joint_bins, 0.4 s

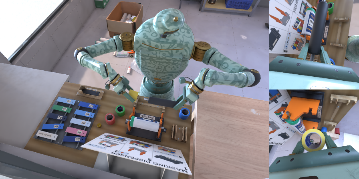R joints 104 58 -72 120 -90 66 117, 503 -104 183, 21 73 -65, -91 -10 -40, 59. L joints 114 54 -74 119 -108 85 -53, 521 134 211, 37 -49 -79, -91 0 -42, 36. Torso joints 193. Base. Camera 967 43 956, -55 -16 -82, -24 97 -3

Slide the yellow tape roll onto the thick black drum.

105 117 144 118 149 89 131 113 128 128 128 128 128 128 128 61 128 128 128 128
